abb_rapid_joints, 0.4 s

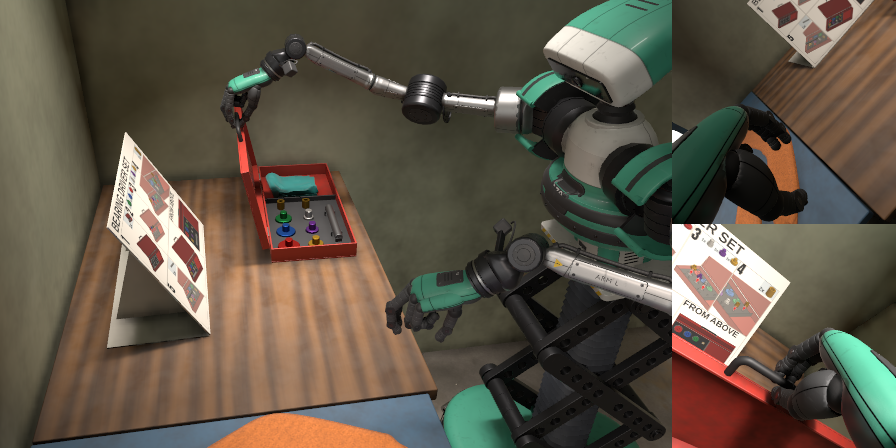R joints 90 34 -34 42 49 -67 -7, 747 -410 262, 18 0 -98, 98 1 18, 1, tips 15 43 124, 24 59 126, 6 59 125, -10 40 66, -21 39 59. L joints 81 88 -71 129 68 -49 31, 486 266 167, 17 -5 -98, -94 30 -17, 54, tips 15 -12 124, 24 -81 125, 6 -81 125, -10 -40 66, -22 -39 59. Torso joints 219. Base. Camera 758 988 810, -15 -84 -51, -99 16 3
T_ROB_R: MoveAbsJ [89.7,33.8,-33.9,41.6,49.2,-67.5,-7.3], vmax, fine, tool0;
T_ROB_R: g_MoveTo 0.9;
T_ROB_R: Set_thumb [15.4,42.9,123.9];
T_ROB_R: Set_index [23.6,58.9,125.6];
T_ROB_R: Set_middle [6.4,58.5,125.4];
T_ROB_R: Set_ring [-9.5,39.9,66.0];
T_ROB_R: Set_little [-21.3,39.0,59.3];
T_ROB_L: MoveAbsJ [81.1,88.4,-70.9,129.0,68.3,-48.9,31.1], vmax, fine, tool0;
T_ROB_L: g_MoveTo 53.8;
T_ROB_L: Set_thumb [15.3,-12.4,124.3];
T_ROB_L: Set_index [23.6,-81.1,125.1];
T_ROB_L: Set_middle [6.4,-81.4,125.0];
T_ROB_L: Set_ring [-10.0,-39.8,66.2];
T_ROB_L: Set_little [-21.6,-39.4,59.4];
Set_torso [219.3];
Set_base [0.0,0.0,0.0];

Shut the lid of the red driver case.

T_ROB_R: MoveAbsJ [89.5,34.1,-33.8,42.3,49.2,-67.7,-7.0], vmax, fine, tool0;
T_ROB_R: g_MoveTo 0.0;
T_ROB_R: Set_thumb [16.5,55.8,117.9];
T_ROB_R: Set_index [21.8,49.8,122.9];
T_ROB_R: Set_middle [5.4,50.4,121.7];
T_ROB_R: Set_ring [-9.5,39.9,60.8];
T_ROB_R: Set_little [-20.2,39.5,55.5];
T_ROB_L: MoveAbsJ [81.1,88.6,-70.9,129.1,68.3,-48.8,31.0], vmax, fine, tool0;
T_ROB_L: g_MoveTo 54.1;
T_ROB_L: Set_thumb [15.4,-12.2,124.3];
T_ROB_L: Set_index [23.6,-81.2,125.1];
T_ROB_L: Set_middle [6.4,-81.4,124.9];
T_ROB_L: Set_ring [-10.1,-39.8,66.3];
T_ROB_L: Set_little [-21.4,-39.4,59.4];
Set_base [0.2,-0.1,0.0];
